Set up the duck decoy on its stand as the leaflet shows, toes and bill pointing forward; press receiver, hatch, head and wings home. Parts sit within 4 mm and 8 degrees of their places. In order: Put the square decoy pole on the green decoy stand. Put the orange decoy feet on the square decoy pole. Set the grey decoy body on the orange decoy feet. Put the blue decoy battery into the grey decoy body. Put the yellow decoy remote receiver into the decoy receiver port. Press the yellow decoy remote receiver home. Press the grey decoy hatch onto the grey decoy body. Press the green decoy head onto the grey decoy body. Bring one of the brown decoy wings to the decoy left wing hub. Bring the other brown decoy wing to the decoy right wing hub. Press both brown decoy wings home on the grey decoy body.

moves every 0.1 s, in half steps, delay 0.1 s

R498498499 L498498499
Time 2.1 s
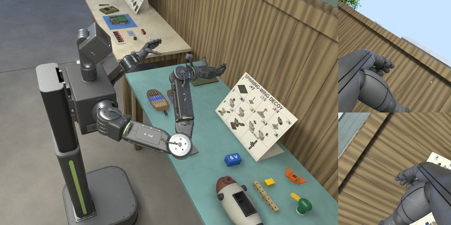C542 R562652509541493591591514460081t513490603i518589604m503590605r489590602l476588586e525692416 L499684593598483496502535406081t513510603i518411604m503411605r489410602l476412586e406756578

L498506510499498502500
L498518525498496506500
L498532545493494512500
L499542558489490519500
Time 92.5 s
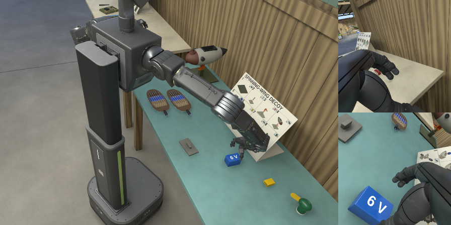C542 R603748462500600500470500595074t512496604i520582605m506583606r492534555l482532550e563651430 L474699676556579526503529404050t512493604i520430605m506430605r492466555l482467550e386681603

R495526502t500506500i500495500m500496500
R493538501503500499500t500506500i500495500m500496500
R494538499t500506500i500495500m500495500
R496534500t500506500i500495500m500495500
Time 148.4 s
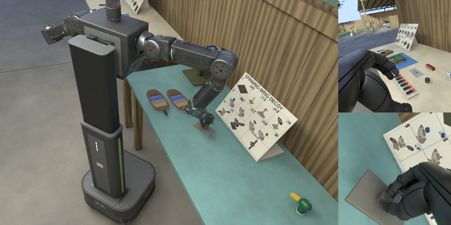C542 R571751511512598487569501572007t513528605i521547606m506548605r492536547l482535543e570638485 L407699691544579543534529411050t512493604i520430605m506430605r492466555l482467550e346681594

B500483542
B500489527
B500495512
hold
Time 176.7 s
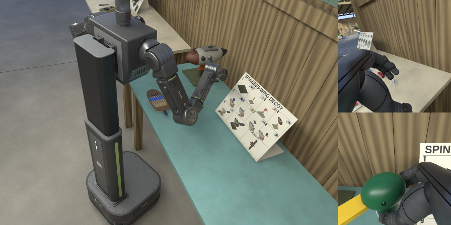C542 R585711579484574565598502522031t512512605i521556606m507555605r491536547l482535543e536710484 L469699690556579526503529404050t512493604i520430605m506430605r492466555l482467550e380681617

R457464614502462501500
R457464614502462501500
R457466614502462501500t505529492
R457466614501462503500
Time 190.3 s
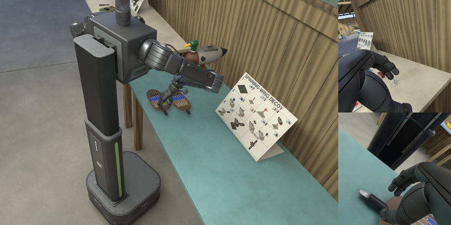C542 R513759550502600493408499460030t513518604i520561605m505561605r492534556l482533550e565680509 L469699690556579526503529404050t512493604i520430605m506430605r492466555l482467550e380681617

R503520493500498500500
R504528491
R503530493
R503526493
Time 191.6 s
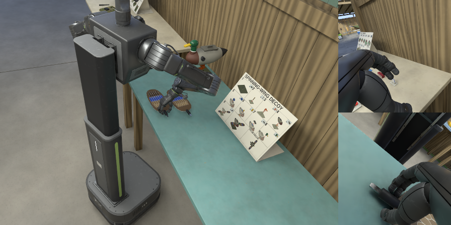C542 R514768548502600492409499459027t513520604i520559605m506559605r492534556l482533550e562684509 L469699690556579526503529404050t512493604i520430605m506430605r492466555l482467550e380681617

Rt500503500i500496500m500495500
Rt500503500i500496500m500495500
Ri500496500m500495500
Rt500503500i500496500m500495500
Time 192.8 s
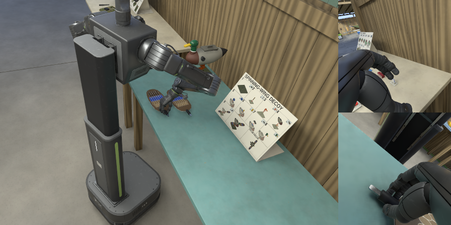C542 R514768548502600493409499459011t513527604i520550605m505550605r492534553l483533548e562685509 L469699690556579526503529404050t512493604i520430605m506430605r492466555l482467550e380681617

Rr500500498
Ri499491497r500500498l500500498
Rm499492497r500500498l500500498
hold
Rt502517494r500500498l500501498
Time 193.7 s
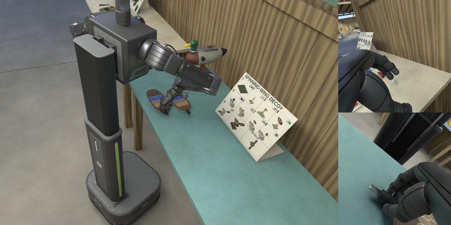C542 R514765548503600493409499459011t513526604i520550605m506550605r492534549l482534544e564683509 L469699690556579526503529404050t512493604i520430605m506430605r492466555l482467550e380681617

R499444497
R501432498m499491496r500501499l500501499
R500422500500502500500
R500414504500508500500
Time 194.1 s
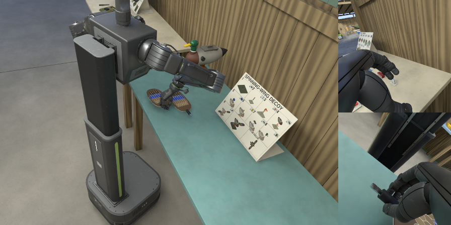C542 R514754548503600493408500460011t513527604i520550605m506550605r492535548l482535543e567677507 L469699690556579526503529404050t512493604i520430605m506430605r492466555l482467550e380681617

R499412513502516501500
R499412522502526501500r499501499e521458487
R500420526501532503500e518460488
R500430530501538503500
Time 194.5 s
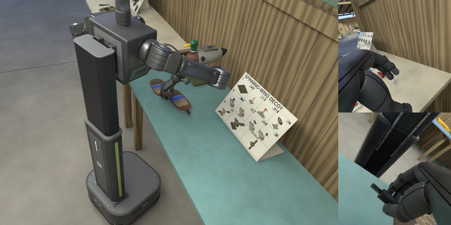C542 R514736553501600493403500476011t513527604i520550605m506550605r491536547l482535543e571670505 L469699690556579526503529404050t512493604i520430605m506430605r492466555l482467550e380681617

R501438533502540501500
R501446533502542501500
R502450536504542502500
R501452538504540502500
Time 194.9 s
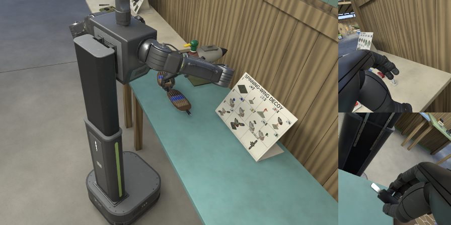C542 R514728558500600494400500498011t513527604i520550605m506550605r491536547l482535543e573666502 L469699690556579526503529404050t512493604i520430605m506430605r492466555l482467550e380681617

R502454540504540502500
R502456540503540499500
R504458541503542499500
R505460544504542500500
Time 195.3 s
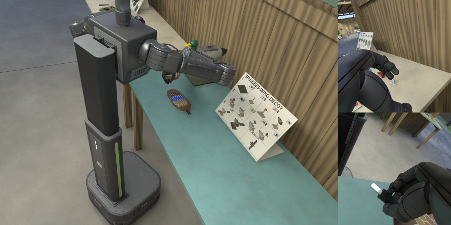C542 R515719566499600496403500524011t513527604i520550605m506550605r491536547l482535543e574663502 L469699690556579526503529404050t512493604i520430605m506430605r492466555l482467550e380681617

R507460544504542500500
R509462545504540500500e504476511
R511464546503540499500
R512466547503540499500
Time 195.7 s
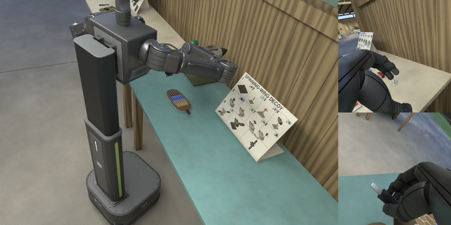C542 R516713575498600498412500548011t513527604i520550605m506550605r491536547l482535543e575659503 L469699690556579526503529404050t512493604i520430605m506430605r492466555l482467550e380681617

R513468545503542499500
R516470544504542500500
R518470543505542498500
R523474543503540497500
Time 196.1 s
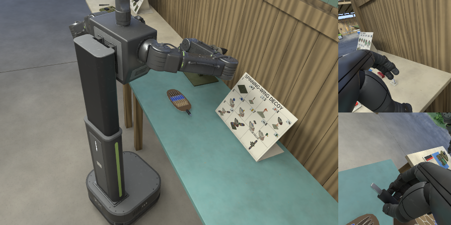C542 R519707584499600500428499569011t513527604i520550605m506550605r491536547l482535543e575656506 L469699690556579526503529404050t512493604i520430605m506430605r492466555l482467550e380681617

R524476541503540499500
R527478542503540499500
R529478539503542497500
R532480538502542496500
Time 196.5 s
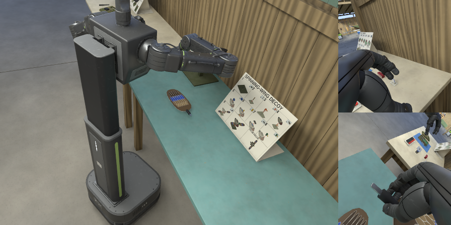C542 R524703592499600501448499585011t513527604i520550605m506550605r491536547l482535543e575654508 L469699690556579526503529404050t512493604i520430605m506430605r492466555l482467550e380681617

R535482535502542496500
R538484534502540496500e498492514
R541486531502540496500e498490514
R542488529503540497500e498490514
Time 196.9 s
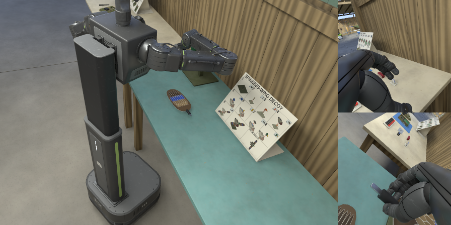C542 R531700599501600501472500596011t513527604i520550605m506550605r491536547l482535543e574653511 L469699690556579526503529404050t512493604i520430605m506430605r492466555l482467550e380680617

R543492525502542496500e498494514
R546494524502542496500e496502514
R549494523502542496500e496500514
R550496522502540496500
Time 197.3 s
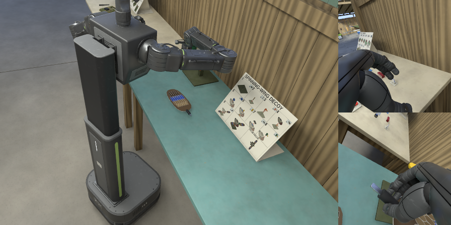C542 R539699604503600501498499600011t513527604i520550605m506550605r491536547l482535543e574652514 L469699690556579526503529404050t512493604i520430605m506430605r492466555l482467550e380681617

R551500518502540496500
R552500516500540496500
R552502516499542497500
R552506516499542497500
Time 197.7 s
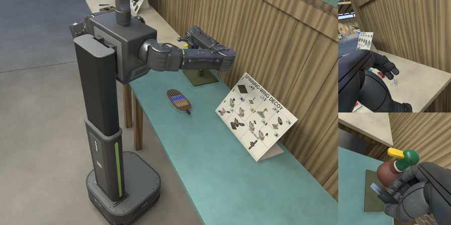C542 R549700608504600499523500597011t513527604i520550605m506550605r491536547l482535543e573653516 L469699690556579526503529404050t512493604i520430605m506430605r492466555l482467550e380681617

R553508514502542496500
R552510512500540496500
R550512511499540497500
R551514509499540497500i498490496e491498526
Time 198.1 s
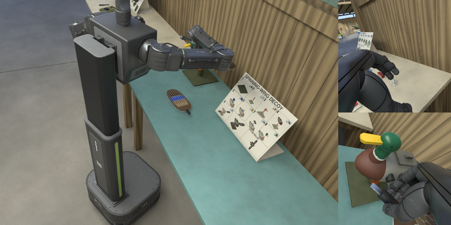C542 R558701611505600498548500588011t513527604i520550605m506550605r491536547l482535543e571654520 L469699690556579526503529404050t512493604i520430605m506430605r492466555l482467550e380681617

R548516510499542497500e490490528
R546518509500542496500e489478536
R544520510499542497500e487478536
R542522509499540497500e484480543
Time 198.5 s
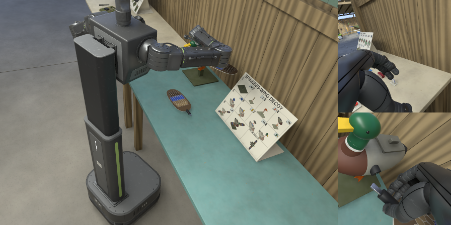C542 R567705614506600495569499572011t513526604i520549605m505550605r491536547l482535543e569651525 L469699690556579526503529404050t512493604i520430605m506430605r492466555l482467550e380681617

R537526510499540497500e480486541
R536530511497540497500e474490550
R534536513497540497500e470494550
R530544515499536497500e465500555
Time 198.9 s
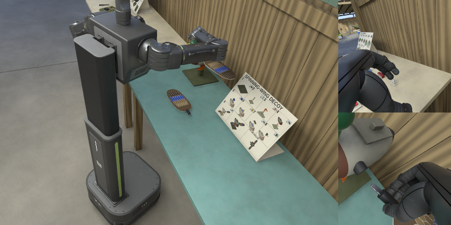C542 R574711616505600492585500553011t513526604i520549605m505550605r491536547l482535543e565649533 L469699690556579526503529404050t512493604i520430605m506430605r492466555l482467550e380681617

R522546518499530497500e462506551
R514548517501522498500e463516549
R507542514500514500500e469522537
R502534512500508500500e474520526
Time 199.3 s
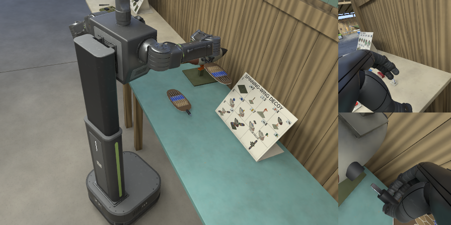C542 R577720620504600491592500539011t513526604i520549605m505550605r491536547l482535543e559651542 L469699690556579526503529404050t512493604i520430605m506430605r492466555l482467550e380681617

R499524506
hold
hold
hold
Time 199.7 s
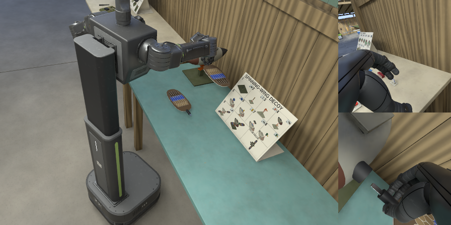C542 R577723621504600491593500537011t513526604i520549605m505550605r491536547l482535543e557653544 L469699690556579526503529404050t512493604i520430605m506430605r492466555l482467550e380681617

R500498500501498498500
R503498503
R504500506500496500500
R502500505
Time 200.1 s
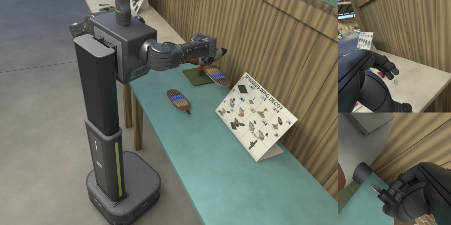C542 R578723622505600491592499538011t513526604i520549605m505550605r491536547l482535543e557653544 L469699690556579526503529404050t512493604i520430605m506430605r492466555l482467550e380681617

R499498506500498500500
R498498506
R496498505
R496498505
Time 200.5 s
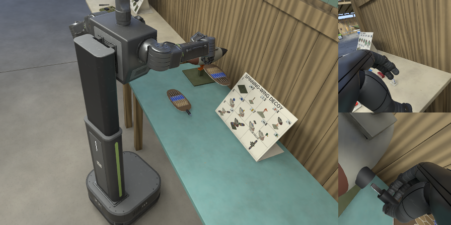C542 R577723624504600491592499539011t513526604i520549605m505550605r491536547l482535543e555654546 L469699690556579526503529404050t512493604i520430605m506430605r492466555l482467550e380681617

R495498507
R495498507
R495498507
R496498505
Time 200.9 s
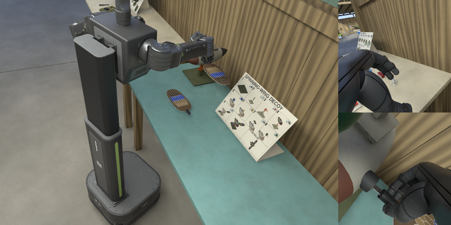C542 R577723626504600491592499539011t513526604i520549605m505550605r491536547l482535543e554654547 L469699690556579526503529404050t512493604i520430605m506430605r492466555l482467550e380681617

R497498503
hold
hold
hold
R498498499504500502500
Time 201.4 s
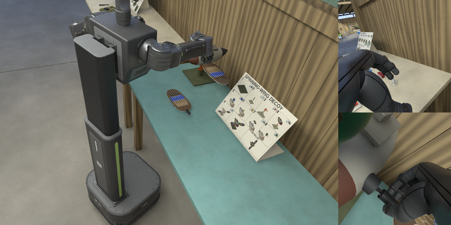C542 R576723626504600491592499539011t513526604i520549605m505550605r491536547l482535543e553655548 L469699690556579526503529404050t512493604i520430605m506430605r492466555l482467550e380681617

R497498503507502503500
R493496506509502504500
R493496506509502504500
R496496505507502503500
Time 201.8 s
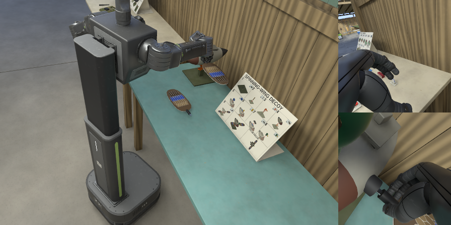C542 R576723628503600495592499538011t513526604i520549605m505550605r491536547l482535543e553655547 L469699690556579526503529404050t512493604i520430605m506430605r492466555l482467550e380681617

hold
R499498497
hold
hold
hold
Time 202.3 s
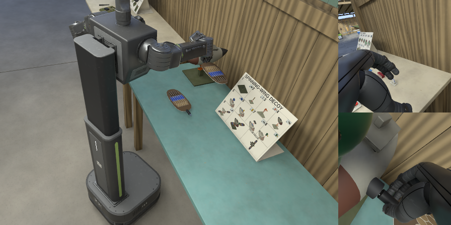C542 R575723628501600498593500537011t513526604i520549605m505550605r491536547l482535543e553655547 L469699690556579526503529404050t512493604i520430605m506430605r492466555l482467550e380681617

hold
hold
R500496496
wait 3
R499498497t501509498i499495499m500495498 L500498485
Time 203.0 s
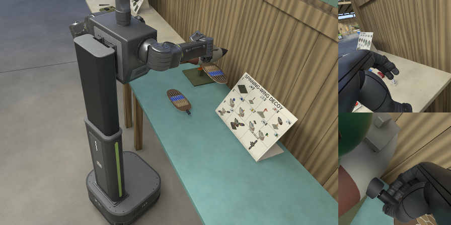C542 R575723628501600498593500537011t513526604i520549605m505550605r491536547l482535543e554655547 L469699690556579526503529404050t512493604i520430605m506430605r492466555l482467550e380681617

R498498499t499500500i500499500m500499500 L500498474
Rt500499500i500501500m500501500 L502498461
Rt500499500i500502500m500502500 L505498454
Rt500499500i500502500m500503500 L506498446
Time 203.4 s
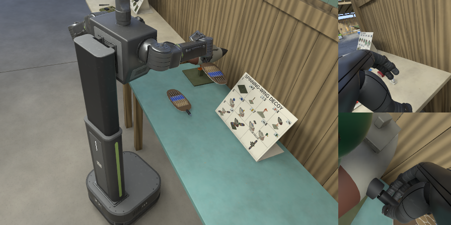C542 R575723629501600498593500537015t513524604i520551605m506551605r491536547l482535543e553655548 L469699685556579526503529404050t512493604i520430605m506430605r492466555l482467550e379682614

R501494494t500498500i500503500m500503500 L505498443
R506478481t500495500i500506500m500506500r500500502l500499503 L505498443
R513458466t500496500i500506500r500499503 L506498446
R520436448502500501500t500498500m500504500r500498506l501498505 L505498452
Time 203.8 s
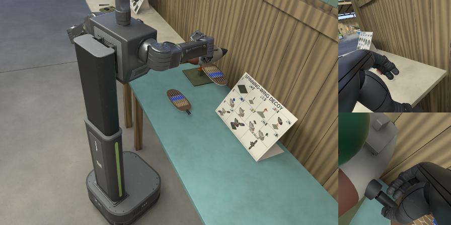C542 R576719626502600498593499538024t513520605i520556605m506557605r491535549l482534545e556653545 L470699675556579526503530405050t512493604i520430605m506430605r492466555l482467550e378685610

R524424430504496500500l500499503e562444429 L505498459e495504491
R521430407512488497500r500500503l500500502 L504498465
R513448386520480494500r500500502l500500501 L501498472
R502470370527476492500l501500501 L500498480
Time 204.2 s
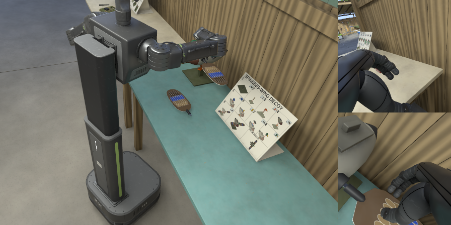C542 R580707612504600505590494543026t513520605i520558605m506558606r491534553l481534548e569643526 L471699669556579526503529404050t512493604i520430605m506430605r492466555l482467550e377686608

R493488366529474493500r500500502l500500501
R489498375527476494500l500500501e532504346
R488502392522478494500l500500501
R489500415517484496500 L500500500
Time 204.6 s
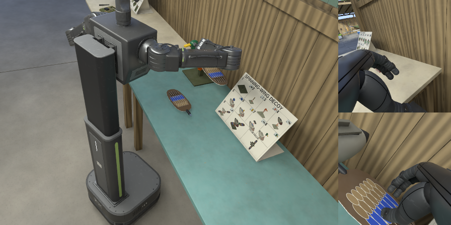C542 R579706590507597523582481554026t513520605i520558605m506558606r491534555l482533549e577644498 L471699668556579526503529404050t512493604i520430605m506430605r492466555l482467550e377686608

R491500435512488498500
R495500461
hold
R499500493500500500500
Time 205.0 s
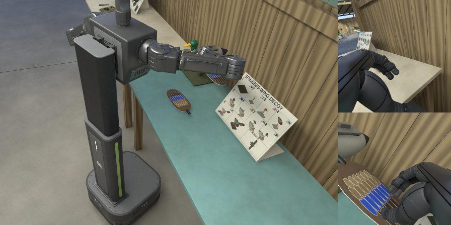C542 R578706582507596529579477557026t513520605i520558605m506558606r491534555l482533549e577645487 L471699668556579526503529404050t512493604i520430605m506430605r492466555l482467550e377686608

hold
hold
hold
B498501494
